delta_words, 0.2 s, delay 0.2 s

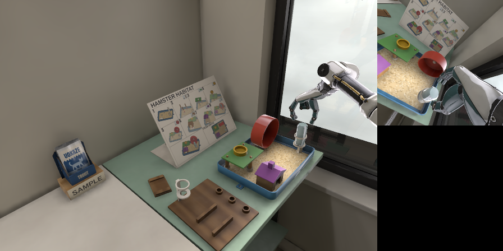R 418 505 874, 1 100 -4, -71 4 71, 52, tips 15 13 124, 23 80 126, 7 80 125, -10 41 60, -22 40 54. Base. Camera 689, -4 50 87, 100 7 0

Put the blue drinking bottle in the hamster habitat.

R up 67 tipaway 0 close 1t500501500i500500500m500500500r500499504l501499505 B500500500
